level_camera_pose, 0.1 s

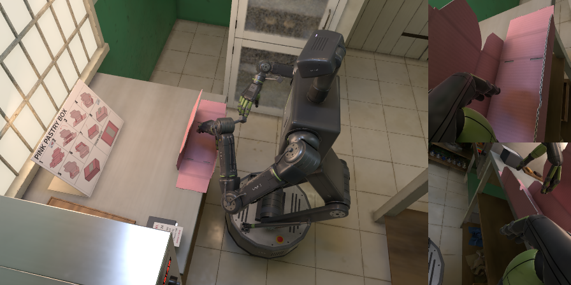R 244 1249 1056, 0 96 -28, -60 -22 -77, 96, tips 15 -12 123, 21 106 124, 4 106 125, -12 107 121, -28 104 102. L 40 1190 833, -4 100 -9, 49 -6 -87, 96, tips 15 12 123, 21 -101 126, 4 -106 125, -13 -107 122, -27 -102 103. Base. Camera 2075, 4 83 56, 100 -4 0
R561812514500596472440478423096t500500500i500500500m500500500r500500500l500500500 L510797458496600491549494413096t500500500i500500500m500500500r500500500l500500500 B500500500

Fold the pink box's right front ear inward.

R560813514500596471439477424096l500501500 L514797458505599490559489420096t500500501i500496498l499497498
